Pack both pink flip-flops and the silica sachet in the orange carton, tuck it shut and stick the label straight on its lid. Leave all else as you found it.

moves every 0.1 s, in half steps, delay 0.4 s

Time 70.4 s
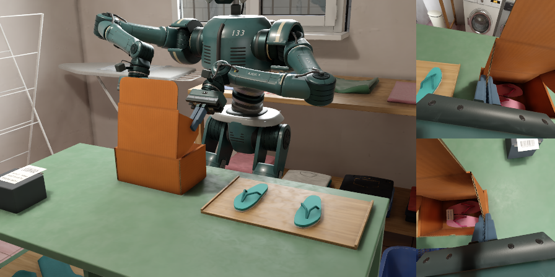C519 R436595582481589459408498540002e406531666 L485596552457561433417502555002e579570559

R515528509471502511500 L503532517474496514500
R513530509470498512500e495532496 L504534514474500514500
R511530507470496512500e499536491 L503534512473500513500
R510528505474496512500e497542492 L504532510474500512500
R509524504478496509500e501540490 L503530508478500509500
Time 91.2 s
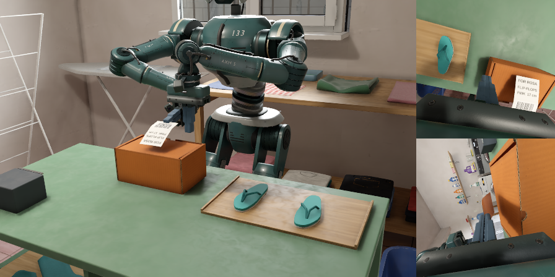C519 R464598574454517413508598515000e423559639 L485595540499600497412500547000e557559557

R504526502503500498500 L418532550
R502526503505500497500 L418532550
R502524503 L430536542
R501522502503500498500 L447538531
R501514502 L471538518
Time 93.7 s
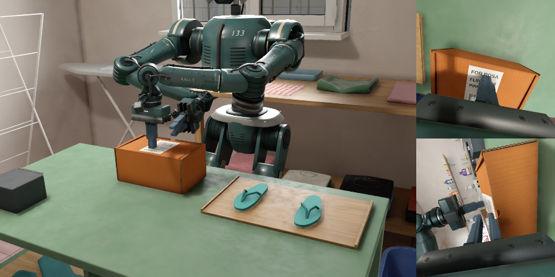C519 R468607582454522414511597520014e425567639 L456611558498600497412500547000e531565568

R440498540499482498536e424494619 L504528507
R441496537499482498500e431488634 L500518500
R439496534500482500500e447488645 L500506500
R437498531500484500500e460486651 L500496500
R437496531498484501500e477484654 L501484502
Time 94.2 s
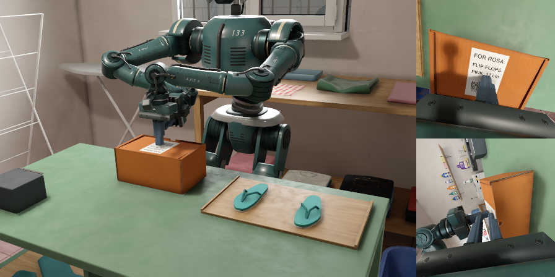C519 R458605594464523409509597521014e412564654 L461614566498600497412500547000e536568567

R437496531498482501500e495482652 L509476514
R439498531500482500500e508478637 L516480530
R452498525500486500500 L518496536
R465498515500490500500 L518512531
R481500507 L512526519
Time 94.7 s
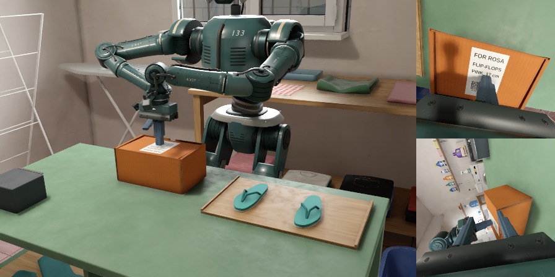C519 R440604603479522405505598521050e399561693 L461612566498600497412500547000e536568566

R494500502500498500500 L504530507
L501518502
L500506500
L500496500
L500484500500500500540
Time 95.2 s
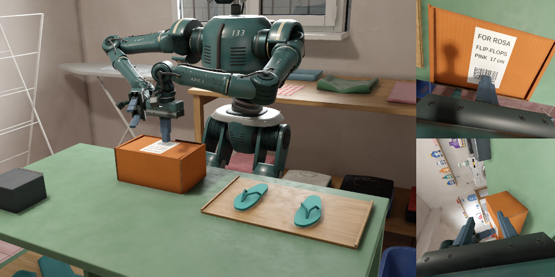C519 R430604608489522403503598522050e401556717 L465614574498600497412500547000e539570566

L500478500
L500484500
L497496499
L498506501
L500520500501500502500
L502530499502500503500
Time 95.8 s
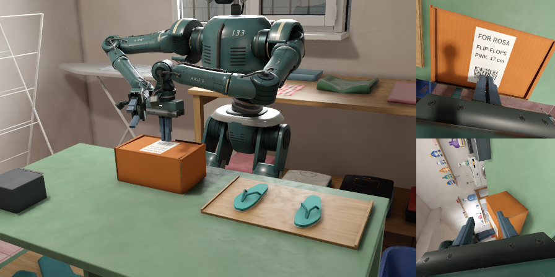C519 R430604608489522403503598522050e401556717 L465612574498600497412500547009e539570565

L502522499500500500500
L500512500498500497500
L500512500500500496500
L500510500500500496500
L500496500501500497500
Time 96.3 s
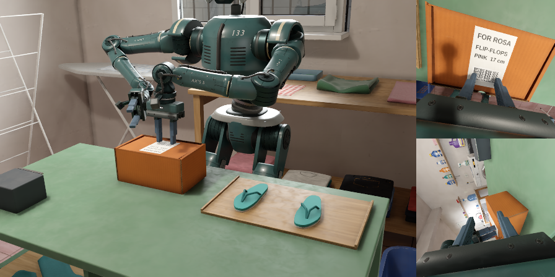C519 R430604608489522403503598522050e401556717 L465614573497600497412498547040e540572566

L498484494501500502500
L485482469
L471490447
L477510460501500502500
L491526486502500503500
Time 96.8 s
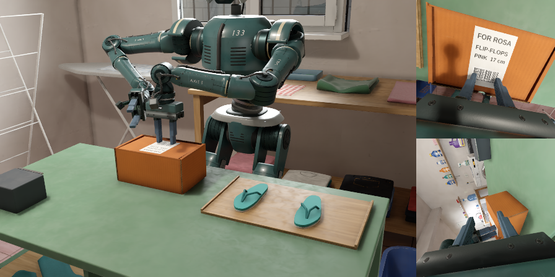C519 R430604608489522403503598522050e401556717 L465614574500600496412501547040e539571566

L501522497501500502500
L502512499498500497500
L502512499497500495500
L503510501497500495500
L503496501499500498500
